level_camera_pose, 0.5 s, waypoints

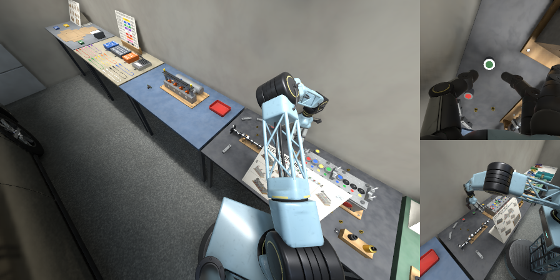R 594 840 657, 0 100 -1, -31 -1 -95, 50, tips 0 -38 176, 30 123 158, 0 35 178, -30 125 157. Base. Camera 938, 0 82 57, 100 0 0
R649710414500600499469499405050t500500500i500500500m500500500r500500500 B500500500

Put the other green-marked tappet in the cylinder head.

R649727415500600500469500405050i500502499r500500501
